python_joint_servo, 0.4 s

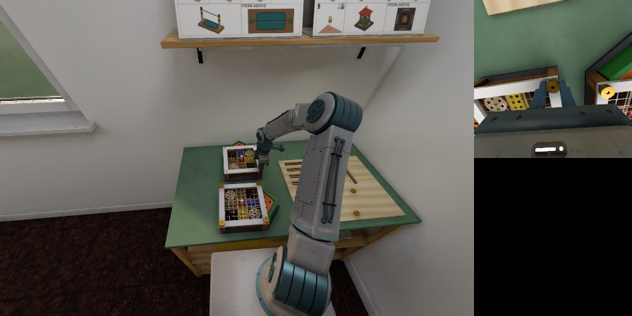R joints 25 45 30 102 -32 42 -65, 580 -27 95, 0 0 -100, -100 5 0, 23. Torso joints 559. Base. Camera 4 144 772, 69 -5 -72, -7 -100 0
arm.servo_j([0.439, 0.783, 0.529, 1.775, -0.558, 0.735, -1.136])
arm.gripper.move(0.023)
torso.move(0.559)
base.move(0.000, 0.000, 0.000)

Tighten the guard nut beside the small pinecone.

arm.servo_j([0.284, 0.738, 0.316, 1.776, -0.340, 0.678, -0.453])
arm.gripper.move(0.013)
